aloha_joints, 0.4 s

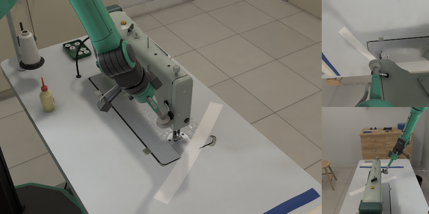R joints 2 31 67 58 79 21 -122, 540 76 127, 32 33 -89, -71 71 1, 40. Torso joints 886. Camera 704 -716 864, -17 74 -65, 98 22 0
[0.041, 0.547, 1.167, 1.018, 1.382, 0.361, -2.133, 1.00, 0.886]

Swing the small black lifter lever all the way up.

[0.073, 0.517, 1.237, 1.000, 1.414, 0.370, -2.198, 1.00, 0.886]
